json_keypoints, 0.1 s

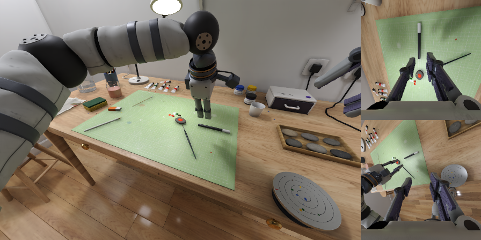R 425 -132 269, 29 41 -87, -27 -83 -48, 44. L 533 89 119, 37 -7 -93, -93 -1 -37, 27. Camera 165 33 343, 75 30 -59, 37 -93 0
{"right": {"points": [391.1, -181.3, 372.4, 434.1, -105.4, 284.0, 416.9, -158.7, 253.1]}, "left": {"points": [488.4, 97.9, 230.7, 510.9, 89.0, 110.9, 554.3, 89.6, 128.1]}}

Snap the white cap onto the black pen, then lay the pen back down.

{"right": {"points": [391.1, -181.1, 372.4, 434.1, -105.3, 284.0, 417.0, -158.6, 253.1]}, "left": {"points": [469.3, 111.3, 246.8, 498.9, 99.9, 128.8, 541.2, 100.9, 148.5]}}
